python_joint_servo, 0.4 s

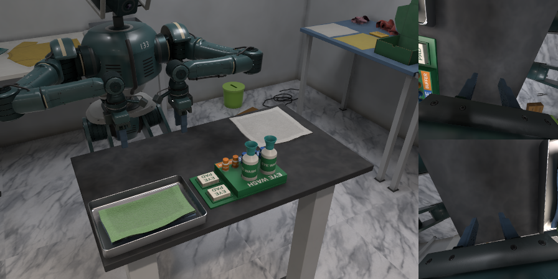R joints 90 39 -87 127 -87 93 -2, 335 -113 911, 0 0 -100, 100 -1 0, 46. L joints 88 37 -84 126 -89 96 -2, 334 102 910, 0 1 -100, -100 2 0, 46. Torso joints 325. Base. Camera 1397 -314 1575, -75 38 -54, 45 89 -1
right.servo_j([1.579, 0.689, -1.510, 2.214, -1.527, 1.622, -0.034])
right.gripper.move(0.046)
left.servo_j([1.531, 0.639, -1.466, 2.200, -1.553, 1.668, -0.035])
left.gripper.move(0.046)
torso.move(0.325)
base.move(0.000, 0.000, 0.000)

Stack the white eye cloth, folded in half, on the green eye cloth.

right.servo_j([1.579, 0.687, -1.510, 2.214, -1.527, 1.622, -0.033])
left.servo_j([1.530, 0.641, -1.466, 2.201, -1.553, 1.667, -0.036])
base.move(0.000, 0.059, 0.001)
